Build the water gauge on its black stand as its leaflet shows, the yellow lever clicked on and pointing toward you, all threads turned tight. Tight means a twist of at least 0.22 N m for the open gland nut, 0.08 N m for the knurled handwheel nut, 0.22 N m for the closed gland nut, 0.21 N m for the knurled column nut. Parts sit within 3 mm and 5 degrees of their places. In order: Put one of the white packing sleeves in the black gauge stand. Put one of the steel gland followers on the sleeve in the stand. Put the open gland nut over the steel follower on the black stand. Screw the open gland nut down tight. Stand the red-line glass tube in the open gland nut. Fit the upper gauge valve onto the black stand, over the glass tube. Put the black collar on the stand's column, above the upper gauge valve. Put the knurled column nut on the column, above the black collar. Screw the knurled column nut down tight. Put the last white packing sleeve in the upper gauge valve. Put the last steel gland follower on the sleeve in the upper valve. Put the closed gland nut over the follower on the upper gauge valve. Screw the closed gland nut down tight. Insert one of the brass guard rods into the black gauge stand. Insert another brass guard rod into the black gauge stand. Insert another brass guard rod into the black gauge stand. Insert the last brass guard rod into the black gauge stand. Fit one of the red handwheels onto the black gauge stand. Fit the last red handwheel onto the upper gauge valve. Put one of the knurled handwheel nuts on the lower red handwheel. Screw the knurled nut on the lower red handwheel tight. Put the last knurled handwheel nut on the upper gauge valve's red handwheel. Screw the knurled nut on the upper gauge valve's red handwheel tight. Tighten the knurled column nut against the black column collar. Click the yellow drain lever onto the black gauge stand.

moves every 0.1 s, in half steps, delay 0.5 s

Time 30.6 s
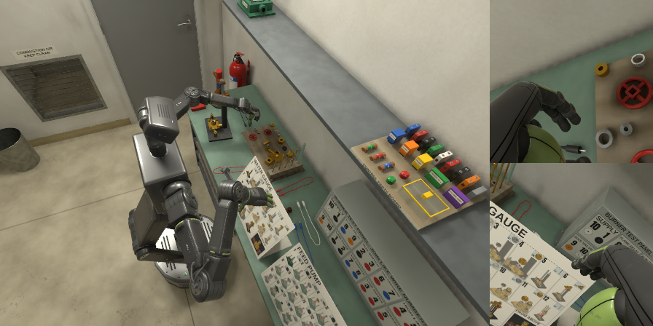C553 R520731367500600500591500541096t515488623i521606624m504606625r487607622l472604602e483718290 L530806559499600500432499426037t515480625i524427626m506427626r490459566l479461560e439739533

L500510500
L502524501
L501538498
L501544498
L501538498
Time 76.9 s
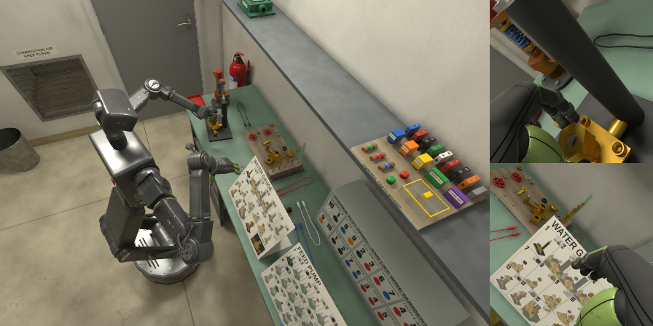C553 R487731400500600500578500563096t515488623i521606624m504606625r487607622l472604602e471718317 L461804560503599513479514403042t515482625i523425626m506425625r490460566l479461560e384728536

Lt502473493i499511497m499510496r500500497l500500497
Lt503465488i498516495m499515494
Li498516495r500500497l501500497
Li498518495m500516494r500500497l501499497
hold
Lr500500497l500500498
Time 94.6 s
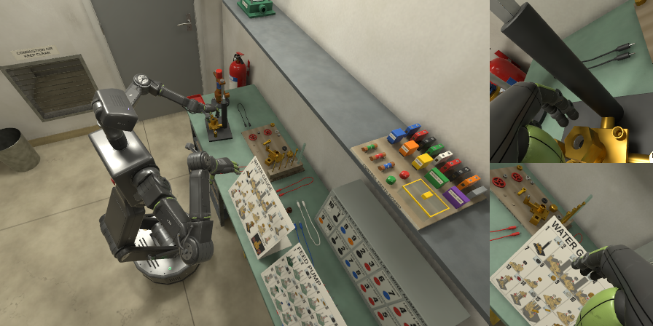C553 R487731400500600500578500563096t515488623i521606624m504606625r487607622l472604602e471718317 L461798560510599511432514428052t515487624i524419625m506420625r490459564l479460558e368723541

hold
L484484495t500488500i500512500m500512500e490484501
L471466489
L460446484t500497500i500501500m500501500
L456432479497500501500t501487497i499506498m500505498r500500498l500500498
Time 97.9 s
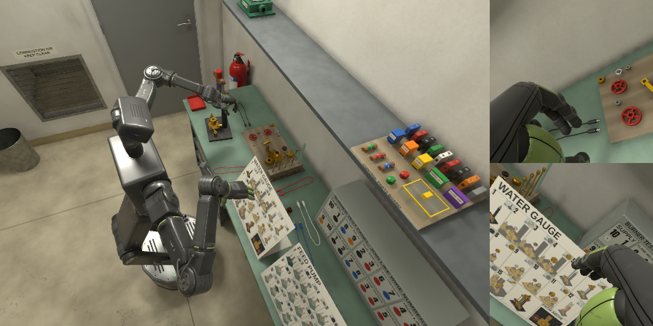C553 R506732366499600500589500545096t515488623i521606624m504606625r487607622l472604602e470718286 L502759524511599508418514444028t515475624i524432626m506432625r490460566l478461560e404706530

B530465446
B532461442
B530464445
B524472456
B514483473
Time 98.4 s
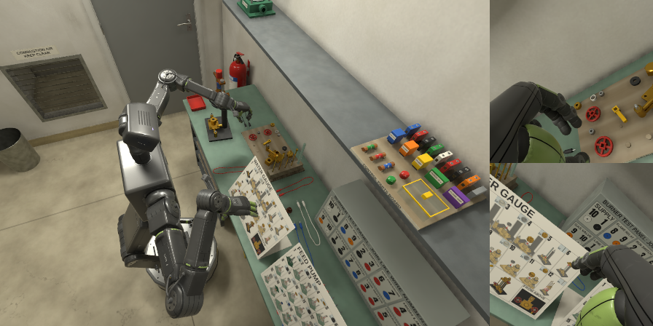C553 R505730353502600499593499537096t515488623i521606624m504606625r487607622l472604602e468717274 L517758512514599506414515451028t515475624i524432626m506432625r490460566l478461560e426706524

hold
hold
hold
hold
hold
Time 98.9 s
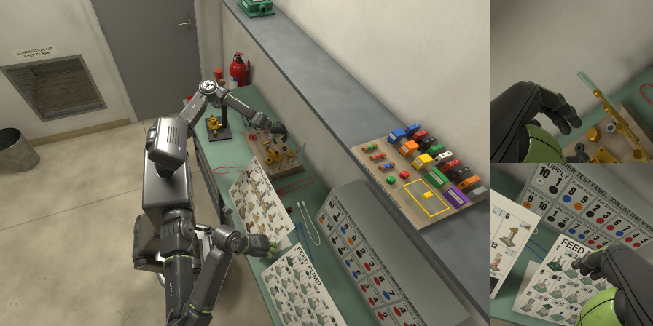C553 R520732319499600501598500518096t515488623i521606624m504606625r487607622l472604602e464718254 L562759472513599505406514469028t515475624i524432626m506432625r490460566l478461560e467706508

L507500490
hold
hold
hold
hold
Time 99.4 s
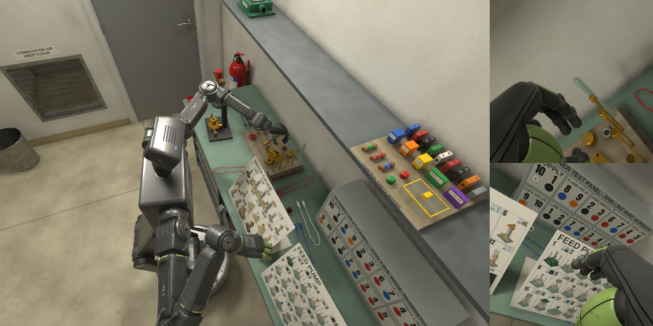C553 R518731321500600499598500518096t515488623i521606624m504606625r487607622l472604602e464718255 L560759474513599504406514469028t515475624i524432626m506432625r490460566l478461560e467706508

L520498507500498502500
L543498513498494504500
L561498518498492506500
L573498521497490508500
L577496521497490508500
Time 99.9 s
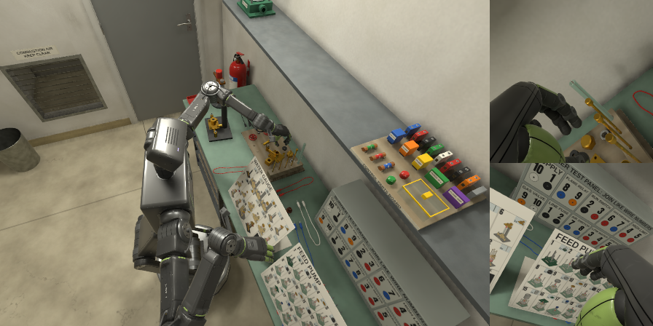C553 R518731320500600500598500518096t515488623i521606624m504606625r487607622l472604602e464718255 L560759473513599504406514469028t515475624i524432626m506432625r490460566l478461560e467706507

L577496521498490506500
L579496523498490506500
L575496523498490506500
L559496518498492504500
L539498513500496502500
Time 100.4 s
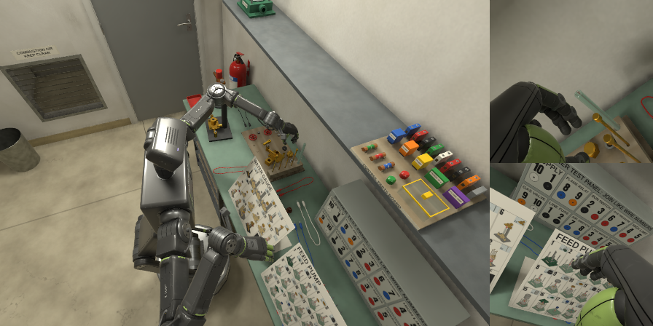C553 R519731320500600500598500518096t515488623i521606624m504606625r487607622l472604602e464718255 L575759477507600503407508463028t515475624i524432626m506432625r490460566l478461560e481706498

L518498507500498502500
L502498504500498500500
hold
L496496502
L496500500
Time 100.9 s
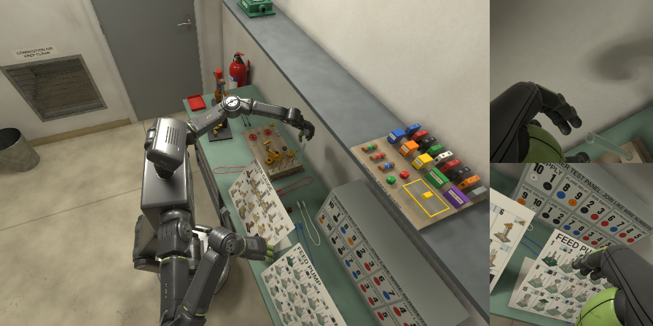C553 R519731320500600500598500518096t515488623i521606624m504606625r487607622l472604602e464718255 L595759482500600500410500456028t515475624i524432626m506432625r490460566l478461560e496711481

L496510498
L494524498
L492538497
L492546497
L494540500
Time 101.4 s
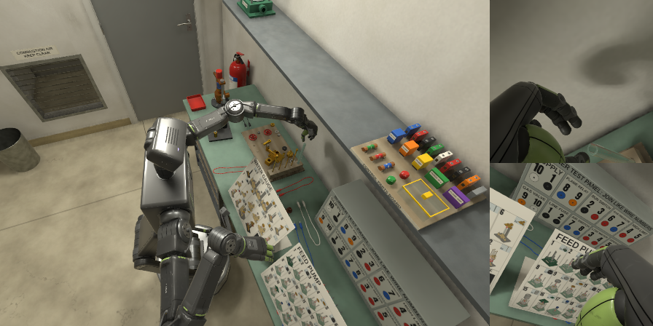C553 R518731320500600500598500518096t515488623i521606624m504606625r487607622l472604602e464718255 L596759482500600500411500455028t515475624i524432626m506432625r490460566l478461560e497711480

L496528500
L498512500
hold
hold
hold
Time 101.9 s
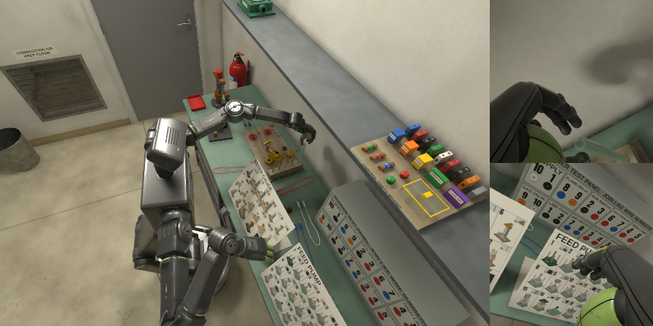C553 R518731320500600500598500518096t515488623i521606624m504606625r487607622l472604602e464718255 L595768481500600500411500455028t515475624i524432626m506432625r490460566l478461560e497715482

L496498502t500495500i500505500m500504500
hold
Li500506500m500504500
Lt500496500i500506500m500504500
Lt500497500i500506500m500504500
Lt500497500i500506500m500504500
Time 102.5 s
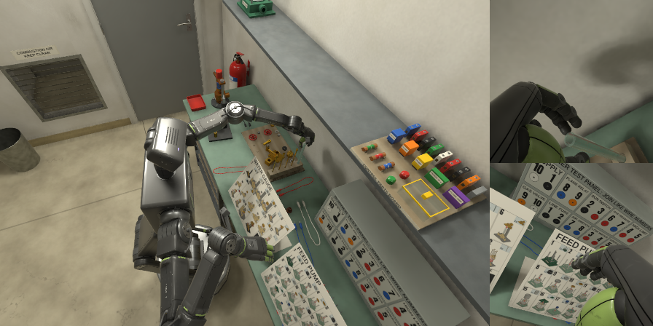C553 R518731320500600500598500518096t515488623i521606624m504606625r487607622l472604602e464718255 L595771481500600500411500455027t515474624i524432626m506432625r490460566l478461560e497716482

Lt500496500i500506500m500505500
Lt500496500i500506499m500504500
Lt500501500i500501499m500505500
Lt500496499i499504499m500501499
Lt501487496i498507498m500504498r500500498l500500498
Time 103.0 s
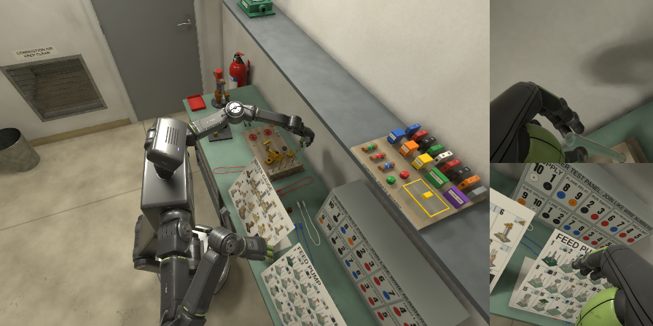C553 R518731320500600500598500518096t515488623i521606624m504606625r487607622l472604602e464718255 L595771481500600500411500455012t515468624i524442626m506439625r490460566l478461560e497716482

Lt502479493i498510497m500506496r500500497l501500497
L498496500t502484495i498508497m500506497
L498490500t502485495i498508497m500507497r500500497l501499497
L498478502r500500497
L496468502l501500498
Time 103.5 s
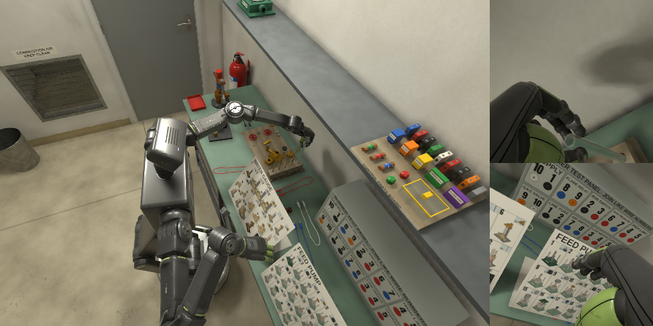C553 R518731320500600500598500518096t515488623i521606624m504606625r487607622l472604602e464718255 L595771481500600500411500455008t515467624i524445626m506442625r490460566l478461559e497716482

L496458500r500500497l500500498
L496448500
L498444500r500499497l500500498
L498446502
L496460502t503483494i498509496m499508496r500499498l500499498
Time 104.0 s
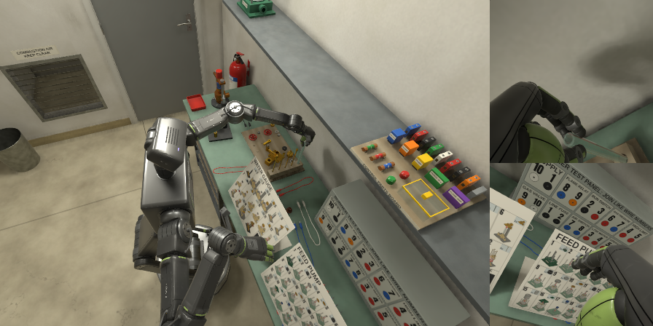C553 R518731320500600500598500518096t515488623i521606624m504606625r487607622l472604602e464718255 L595767481500600500411500455006t515465624i524446626m506442625r490460561l479460555e497714482

L496480502t503481493i498510496m499510495
Lt503479492i498511496r499499499
L498498502r499499499l500499499
hold
Lm500510495r500499499
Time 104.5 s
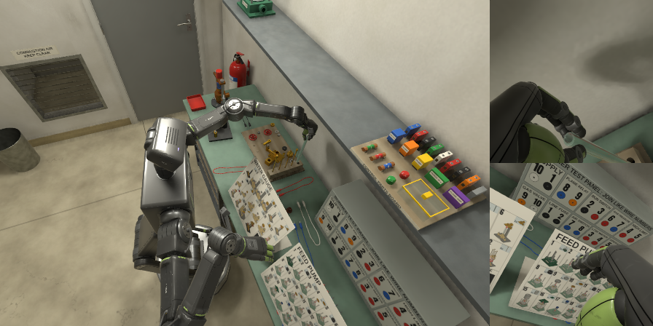C553 R518731320500600500598500518096t515488623i521606624m504606625r487607622l472604602e464718255 L595754481500600500411500455006t515465624i524446626m506442625r490459558l479460552e496709481

L496498500e502512500
Le504522502
Le504528502
Le506530500
Le506528498
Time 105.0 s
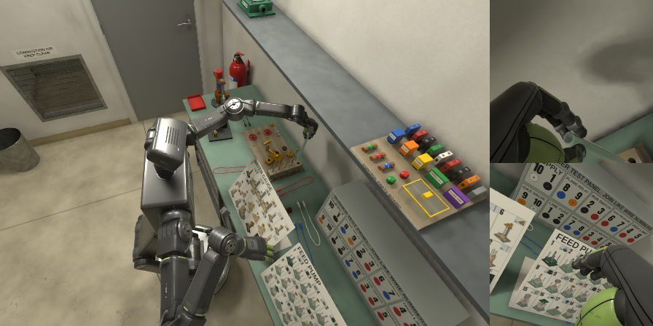C553 R518731320500600500598500518096t515488623i521606624m504606625r487607622l472604602e464718255 L595754481500600500411500455005t515465624i525446626m506442625r490458556l478458551e497709480

Le508528497
Le508530495
L496500500e508524495
Le504514496
hold
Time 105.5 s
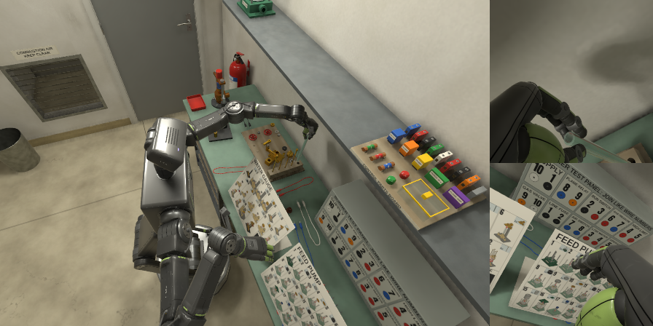C553 R518731320500600500598500518096t515488623i521606624m504606625r487607622l472604602e464718255 L595754481500600500411500455005t515465624i525446626m506442625r490458556l478458551e497716481

hold
hold
L477494512500498500500t504480492r500499500
L454492527500494500500
L431492541500488500500
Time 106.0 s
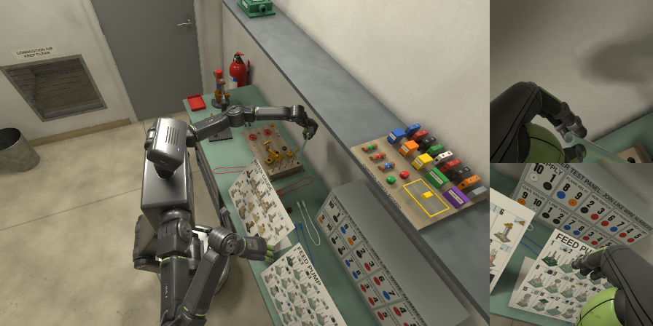C553 R518731320500600500598500518096t515488623i521606624m504606625r487607622l472604602e464718255 L595754481500600500411500455005t515465624i525446626m506442625r490458556l478458551e498721481

L415490548500486500500
L408488552498484500500t503482494m499510496
L410488552498484502500t503480493i496511495m499510495
L410488550500486502500
L411486548500486500500
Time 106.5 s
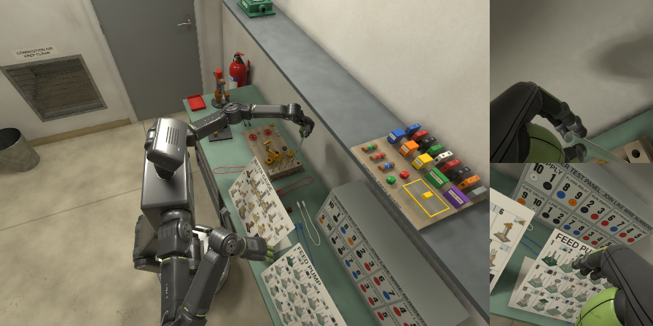C553 R519731320500600500598500518096t515488623i521606624m504606625r487607622l472604602e464718255 L587753486501600500413501450005t516465624i525446626m506442625r490457556l478458551e491721491

L410486550498484500500
L410488550498484502500
L410488550500484502500
L412486550500484502500
L410486552498486500500
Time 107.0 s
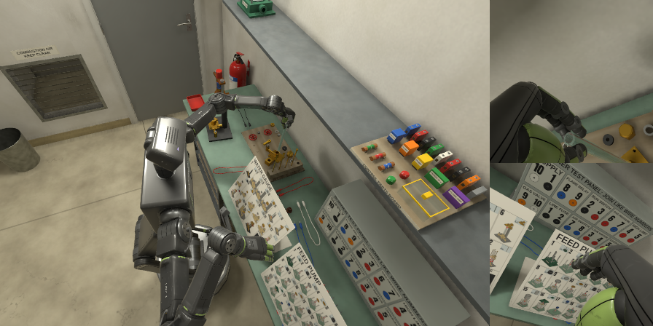C553 R518731320500600500598500518096t515488623i521606624m504606625r487607622l472604602e464718255 L563750501501600501421502438005t516465624i524446626m506443625r490457556l478458551e471722508

L410488550500486500500
L410488550500484502500t501486495i498508497m500506497
L410486550500484502500t501485495i498509497m500507497
L412488550500486500500t501486495i498508497
L413490548500486500500m500507497
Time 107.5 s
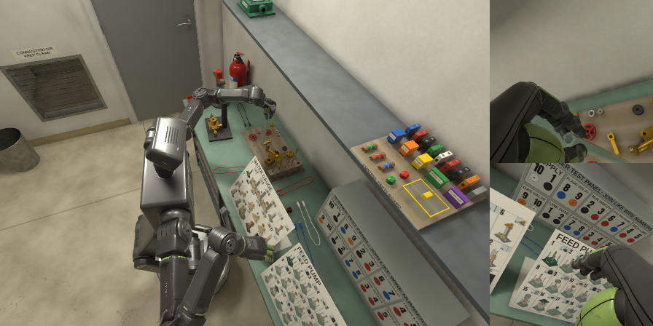C553 R518731320500600500598500518096t515488623i521606624m504606625r487607622l472604602e464718255 L539747515501600500431501427005t516465624i524446626m506443625r490457556l478458551e450723517

L411492548500484500500
L410494550500484502500
L410498550500484502500
L412498550500484500500
L410498550500484500500
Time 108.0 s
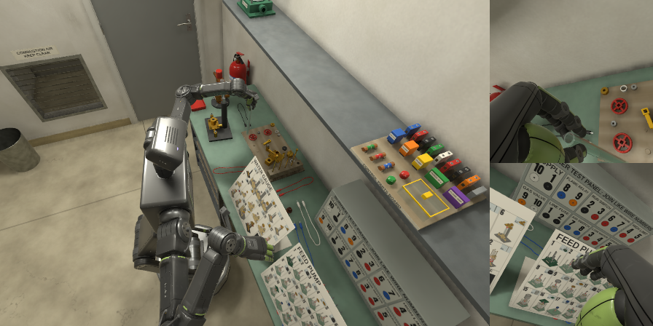C553 R518731320500600500598500518096t515488623i521606624m504606625r487607622l472604602e464718255 L515745529501600500442501418006t515465624i524446626m506442625r490457556l478458551e428723519

L410498550500484500500
L413498548500486500500e437510480
L413498548500486500500
L412498550500484500500
L415496548500484502500
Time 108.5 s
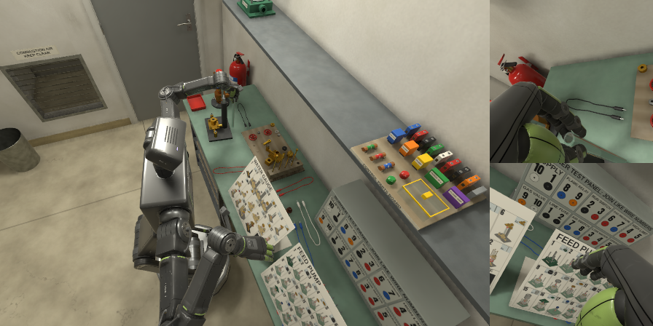C553 R518731320500600500598500518096t515488623i521606624m504606625r487607622l472604602e464718255 L490744543501600500456501410006t515465624i524446626m506442625r490457556l478458551e407724516

L433496538500488502500
L456498525502492500500
L479498511502496500500
L494498502
Le506508500
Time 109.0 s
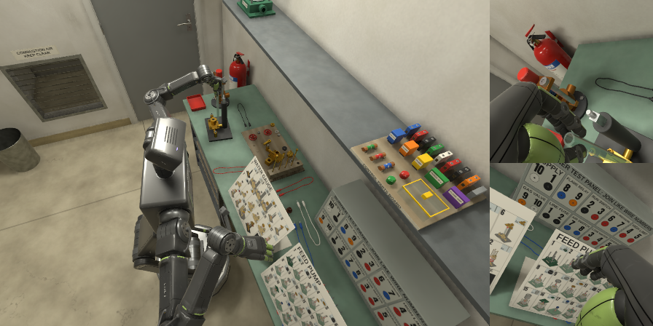C553 R518731320500600500598500518096t515488623i521606624m504606625r487607622l472604602e464717255 L466744557501600500469500405006t515465624i524446626m506442625r490457556l478458551e391726509

hold
hold
hold
hold
L504498496
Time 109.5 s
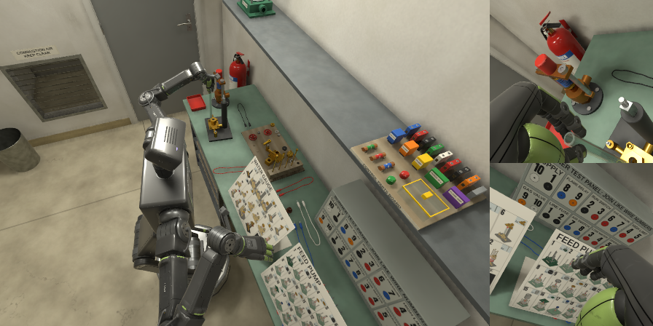C553 R518731320500600500598500518096t515488623i521606624m504606625r487607622l472604602e464717255 L460744561501600501473501404006t515465624i524446626m506442625r490457556l478458551e388726507

L506496496
hold
hold
hold
L500500498
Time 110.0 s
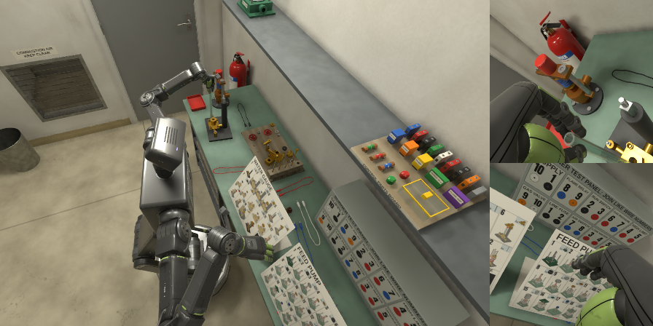C553 R518731320500600500598500518096t515488623i521606624m504606625r487607622l472604602e464717255 L460744561501600501473501404006t515465624i524446626m506442625r490457556l478458551e388727508

L502502498
L504506500
L504508500
L504508500
L504510500
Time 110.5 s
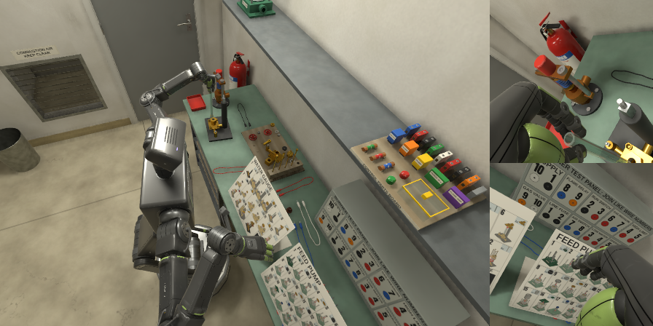C553 R518731320500600500598500518096t515488623i521606624m504606625r487607622l472604602e464717255 L460744560501600501473501404006t515465624i524446626m506442625r490457556l478458551e389727508

L504508500
L504504500
hold
L502500498
hold
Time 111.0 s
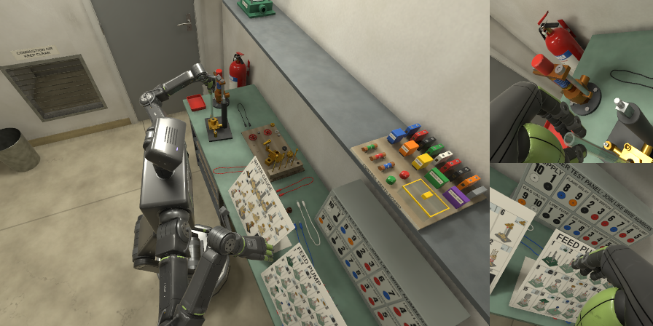C553 R518731320500600500598500518096t515488623i521606624m504606625r487607622l472604602e464717255 L461747561501600501473501404006t515465624i524446626m506442625r490457556l478458551e388727508

hold
hold
hold
hold
hold
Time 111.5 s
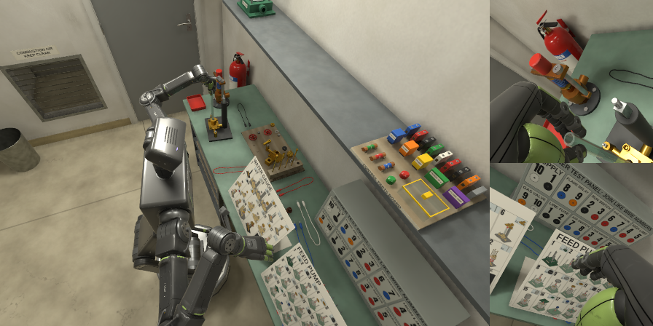C553 R518731320500600500598500518096t515488623i521606624m504606625r487607622l472604602e464717255 L462748561501600501473501404006t515465624i524446626m506442625r490457556l478458551e388726508

hold
L502496500
hold
L504496500
hold
L502498500
hold
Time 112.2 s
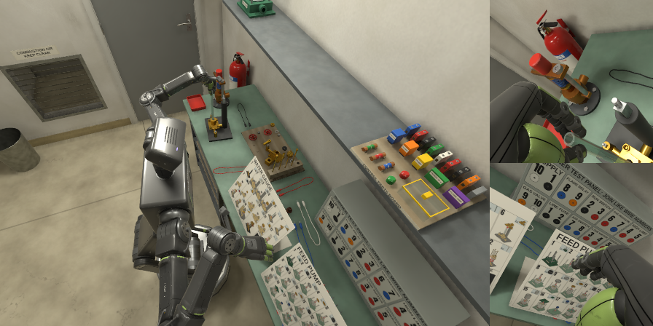C553 R518731320500600500598500518096t515488623i521606624m504606625r487607622l472604602e464717255 L462748561501600501473501404006t515465624i524446626m506442625r490457556l478458551e389726508

hold
hold
hold
hold
hold
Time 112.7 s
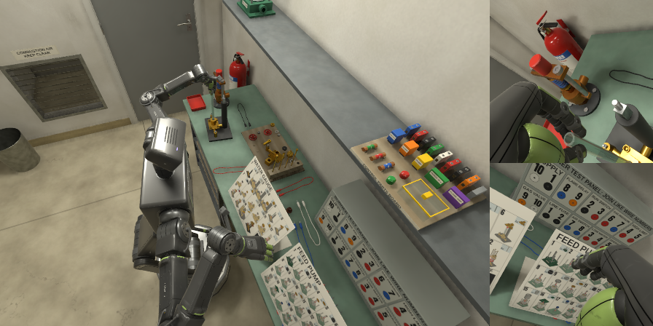C553 R518731320500600500598500518096t515488623i521606624m504606625r487607622l472604602e464717255 L462748562501600501473501404006t515465624i524446626m506442625r490457556l478458551e389726508

hold
hold
hold
L500498496
hold
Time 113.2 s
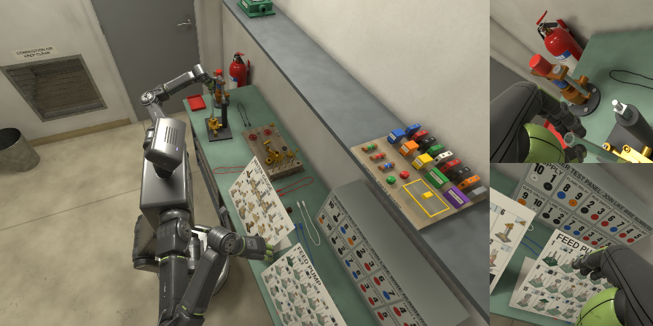C553 R518731320500600500598500518096t515488623i521606624m504606625r487607622l472604602e464717255 L462748562501600501473501404006t515465624i524446626m506442625r490457556l478458551e389726508

L502498496
L502502498
L502504498
L500504498
L500504498
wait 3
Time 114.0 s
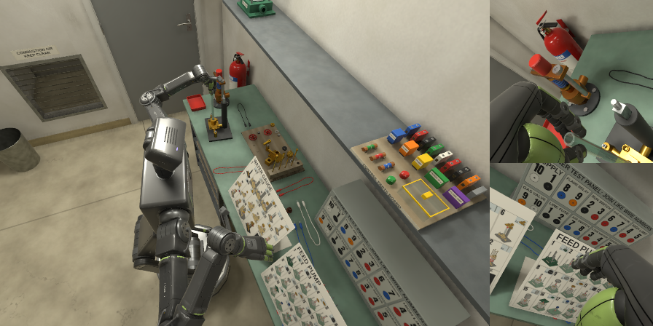C553 R518731320500600500598500518096t515488623i521606624m504606625r487607622l472604602e464717255 L462748561501600501473501404006t515465624i524446626m506442625r490457556l478458551e389726508

L502504498
L500508498
hold
hold
hold
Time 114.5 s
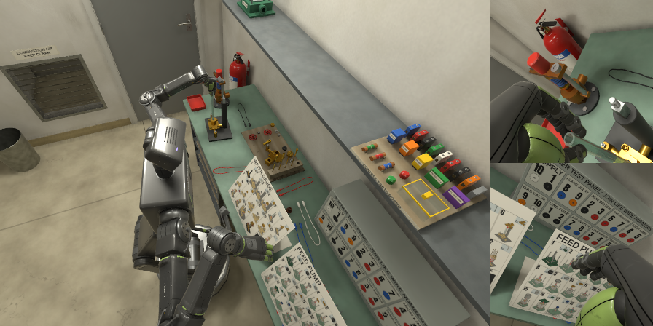C553 R518731320500600500598500518096t515488623i521606624m504606625r487607622l472604602e464717255 L462749561501600501473501404006t515465624i524446626m506442625r490457556l478458551e388726508

L500504496500500498500
L496510494502500496500
L495512492
L496510494502500498500
hold
L500500498
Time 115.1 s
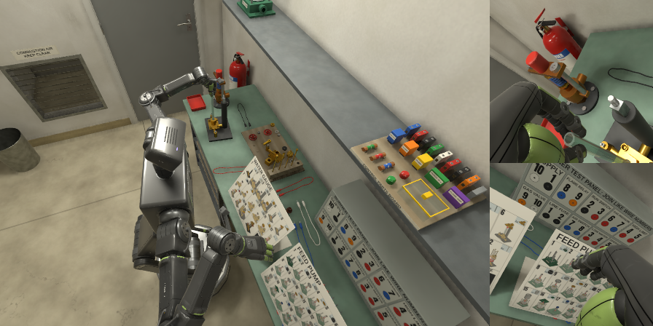C553 R518731320500600500598500518096t515488623i521606624m504606625r487607622l472604602e464717255 L462751561501600501473501404006t515465624i524446626m506442625r490457556l478458551e387726507

hold
hold
L500502498
L500508498
L500516498
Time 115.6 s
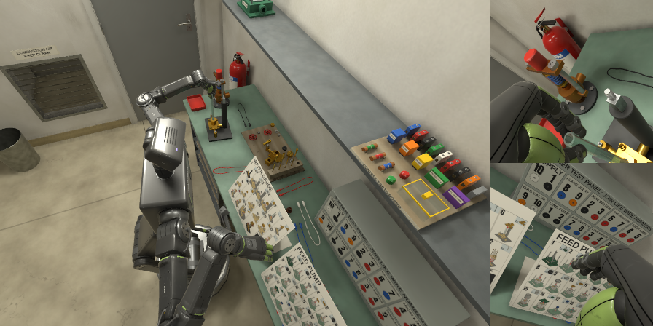C553 R518731320500600500598500518096t515488623i521606624m504606625r487607622l472604602e464717255 L461754560503600502473503404006t515465624i524446626m506442625r490457556l478458551e385727505

L502520498
L502516500e498508498
L502510500
hold
L500504498t501484495m499509496
Lt502481493i498509496m499510495
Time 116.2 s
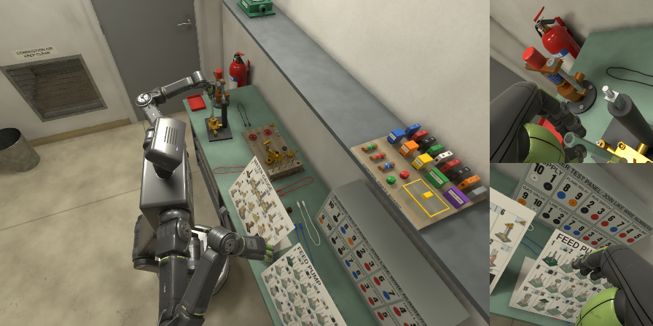C553 R518731320500600500598500518096t515488623i521606624m504606625r487607622l472604602e464717255 L461757560503600502473503404006t515465624i524446626m506442625r490457556l478458551e384727505

Lt502479492i497510496
Lm500510495
L502502500
L502500500t502485495i498508497m500508497
Lt501495499i500503499m500503499
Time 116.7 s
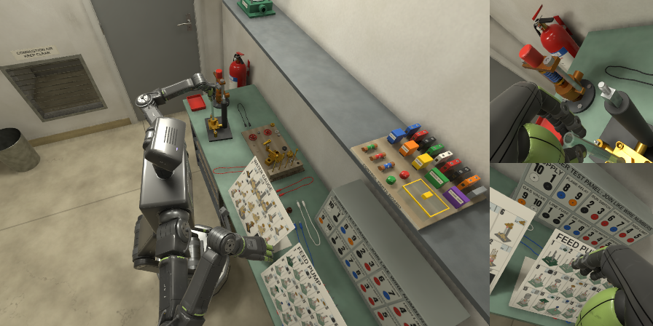C553 R518731320500600500598500518096t515488623i521606624m504606625r487607622l472604602e464718255 L461758560503600503473503404006t515465624i524446626m506443625r490457556l478458551e384728505

Lt500501500i500499500m500499500
Lt500503500i500497500m500497500
Lt500505500i500495500m500495500
Lt500510500i501485499m500489500r500502503l500501504
Li500487499r500503504l500501503
L500498498502500500500t500504500i500492500m501495500r500502506l501502506
Lr500501503l500500503
Lr500500502l500500503
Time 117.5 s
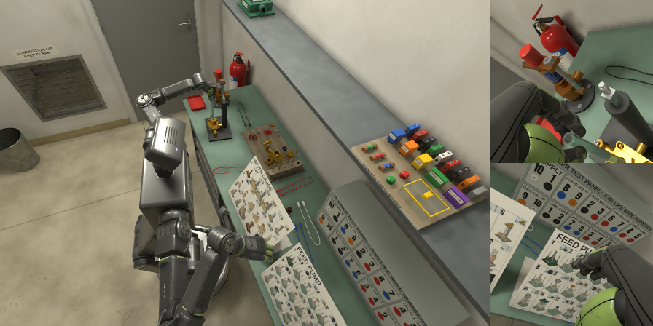C553 R518731320500600500598500518096t515488623i521606624m504606625r487607622l472604602e464718255 L461758560503600502473503404010t515468624i524444626m505440625r490457556l478458551e384728505

L502496498r500500502l500500502
L502486498
L502472500r500500502
L500460500r500500502l501500501
L500452498r500500502
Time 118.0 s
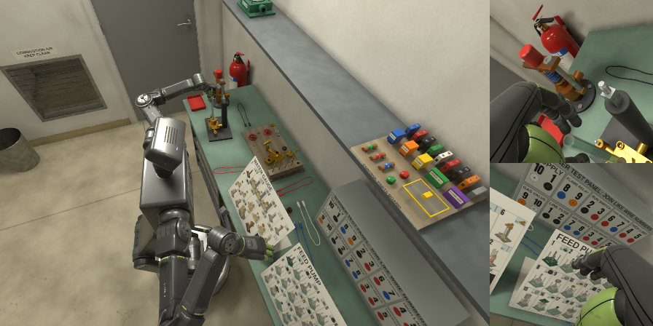C553 R518731320500600500598500518096t515488623i521606624m504606625r487607622l472604602e464718255 L461759560503600503473504404029t515475624i524431625m506432625r490460562l478460556e384728505

L500458498r500500502
L502472498l500501501
L502484498e508506505
hold
hold
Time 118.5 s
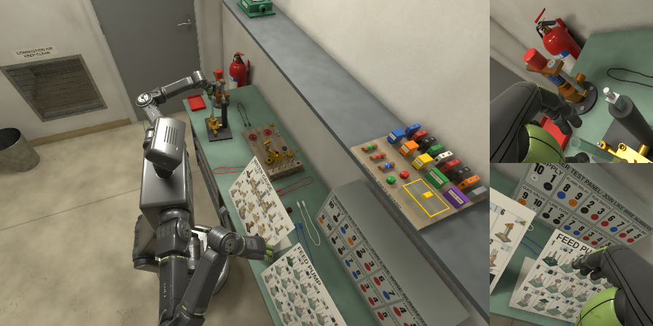C553 R518731320500600500598500518096t515488623i521606624m504606625r487607622l472604602e464718255 L461752560503600503473504404028t515475624i524432626m506432625r490460564l479460559e385727506

L500500500
L504500498t500506500i500494500m500494500
L521498487498504500500t500509500i500491500m500491500
L544498475496510502500
L569498463494516504500
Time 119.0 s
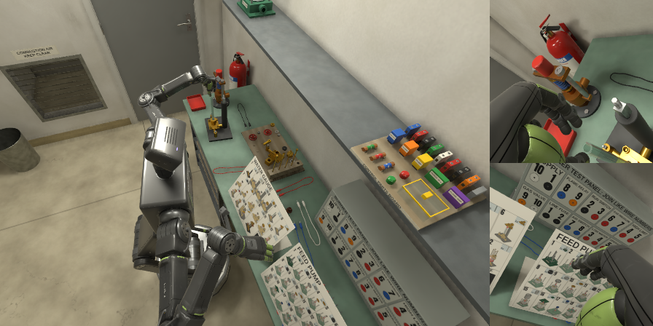C553 R518731320500600500598500518096t515488623i521606624m504606625r487607622l472604602e464717255 L461747560503600503473504404028t515475624i524432626m506432625r490460566l479461560e387727507

L587498454492522503500
L596498450492524503500
L594498448492522503500
L592498448492522505500
L592500448492522505500
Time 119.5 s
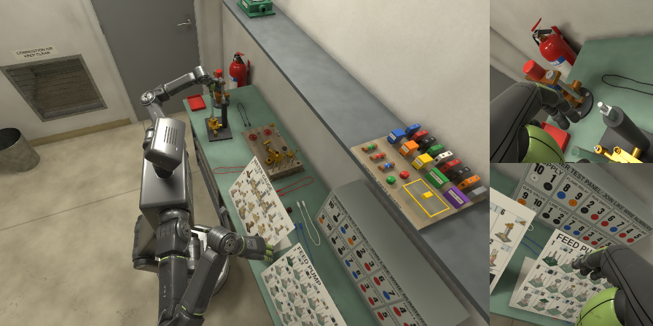C553 R518731320500600500598500518096t515488623i521606624m504606625r487607622l472604602e464717255 L470747555502600500466501406045t514483624i524423626m506423625r490460566l479461560e392726510

L590510450494522504500
L585520452494522504500
L579538455494520506500
L575554457494518506500
L573560459496518504500
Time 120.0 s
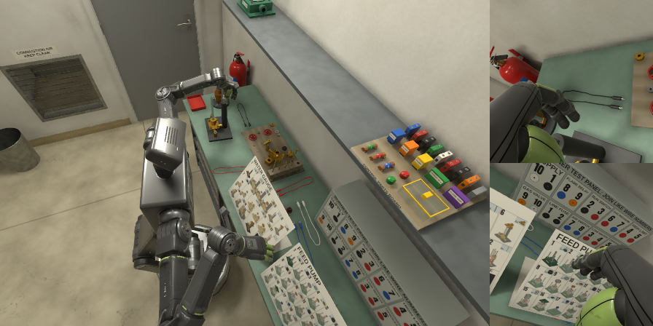C553 R518731320500600500598500518096t515488623i521606624m504606625r487607622l472604602e464717255 L495747541496600492447491416046t515484624i524423626m506423625r490460566l479461560e412724517

L571560459496518504500e558506502
L571560459496518504500e562506498
L571560461496518504500e567510494
L571562459496518504500e573516489
L571558459496518504500e573518485
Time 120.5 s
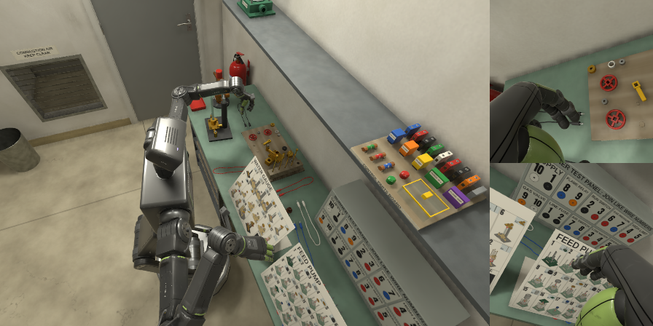C553 R518731320500600500598500518096t515488623i521606624m504606625r487607622l472604602e464717255 L517759529489599488432484428046t515484624i524423626m506423625r490460566l479461560e430726520

L571558459498518506500e576518479
L571560459498518506500
L571560459498518504500
L569560461498516504500
L569558461498516506500
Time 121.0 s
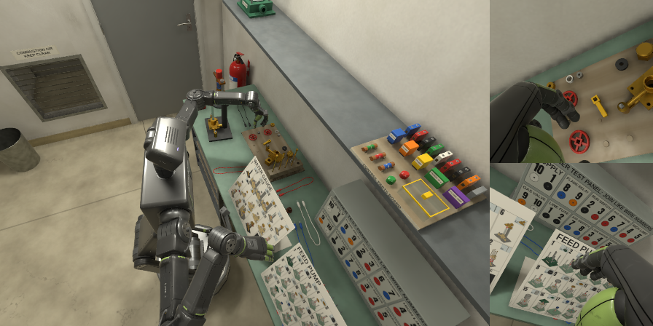C553 R518731320500600500598500518096t515488623i521606624m504606625r487607622l472604602e464718255 L537776517482597485422477442046t515484624i524423626m506423625r490460566l479461560e450729517

L567556460498518506500
L554544468498514504500
L536530478500508502500
L517514491
L502502498500502498500
